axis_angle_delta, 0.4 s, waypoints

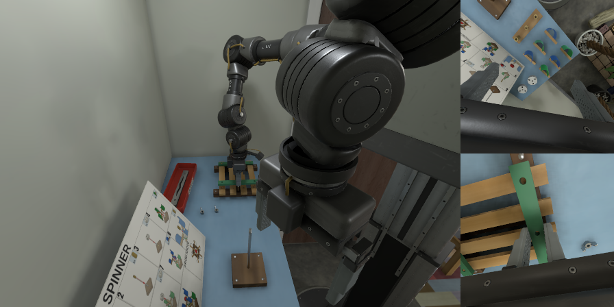R 178 -519 77, 0 0 -100, 52 85 0, 21. L 457 -8 423, 0 0 -100, 0 100 0, 110. Base. Camera 628 102 687, -47 -71 -53, -83 56 -1

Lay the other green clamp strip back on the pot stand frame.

right position: 0.0 0.1 -0.7; rotation: 0.94 0.28 -0.18 0.1; gripper: 0.0
left position: 0.0 -0.1 0.0
base: 0.0 0.0 0.0
